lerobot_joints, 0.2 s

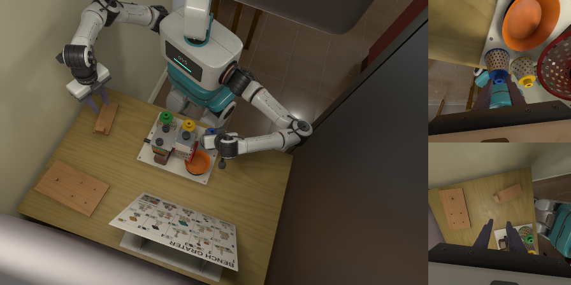R joints 128 4 -109 47 -51 105 -49, 519 -60 268, 0 0 -100, -100 -2 0, 38. L joints 134 84 -123 119 -42 99 -88, 248 271 115, -39 -48 -78, 78 -63 0, 38. Torso joints 330. Base. Camera 730 506 1171, -39 -17 -91, -64 76 13
{"right_j1.pos": 128.4, "right_j2.pos": 3.5, "right_j3.pos": -108.7, "right_j4.pos": 46.8, "right_j5.pos": -51.3, "right_j6.pos": 105.5, "right_j7.pos": -49.0, "right_grip.pos": 29, "left_j1.pos": 134.1, "left_j2.pos": 84.0, "left_j3.pos": -122.6, "left_j4.pos": 119.2, "left_j5.pos": -41.9, "left_j6.pos": 98.9, "left_j7.pos": -88.5, "left_grip.pos": 30, "t1.pos": 329.9, "forward.pos": 0.0, "left.pos": 0.0, "turn_left.pos": 0.0}

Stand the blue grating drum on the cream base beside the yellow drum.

{"right_j1.pos": 128.4, "right_j2.pos": 3.5, "right_j3.pos": -108.7, "right_j4.pos": 46.9, "right_j5.pos": -51.3, "right_j6.pos": 105.5, "right_j7.pos": -49.0, "right_grip.pos": 29, "left_j1.pos": 135.1, "left_j2.pos": 83.2, "left_j3.pos": -120.7, "left_j4.pos": 117.8, "left_j5.pos": -39.9, "left_j6.pos": 101.0, "left_j7.pos": -87.2, "left_grip.pos": 30, "t1.pos": 329.9, "forward.pos": 0.0, "left.pos": 0.0, "turn_left.pos": 0.0}
